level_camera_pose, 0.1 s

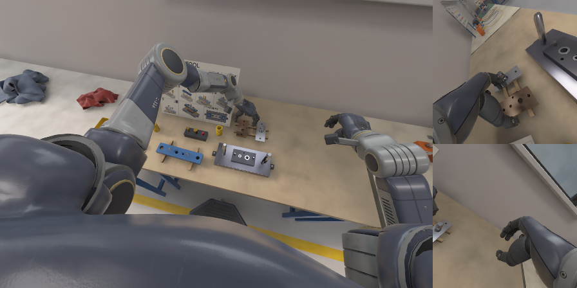R 405 439 284, 10 94 32, 28 -34 90, 30, tips 15 24 125, 24 69 125, 7 70 125, -10 40 66, -22 39 59. L 147 618 459, 0 100 0, -97 0 22, 79, tips 15 0 124, 24 -94 125, 6 -94 125, -10 -40 66, -21 -39 59. Base. Head 14 62. Camera 692, 0 88 47, 100 0 0
R601610321510594532528466590030t500500500i500500500m500500500r500500500l500500500 L537654365500600500403500522079t500500500i500500500m500500500r500500500l500500500 B500500500 E500500

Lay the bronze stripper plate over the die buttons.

R601610321510594532527466590030t499500500r500500499l501500500 L537656365500600500403500522078t500498500i500502500r500500499 E500499
